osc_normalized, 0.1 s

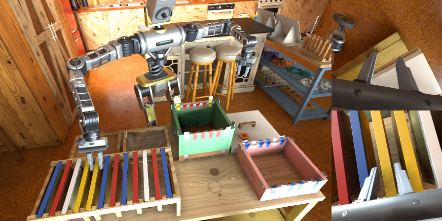R 509 -568 151, 51 -20 -84, -36 -93 0, 29. L 350 438 242, -1 1 -100, 92 39 0, 36. Base. Camera 1086 -512 821, -70 36 -62, 48 88 -4

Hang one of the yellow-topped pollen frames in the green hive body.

[0.000, 0.000, 0.000, 0.000, 0.000, 0.000, 1.00, 0.000, 0.000, 0.000, 0.000, 0.000, 0.000, 0.35, 0.000, 0.000, 0.000]
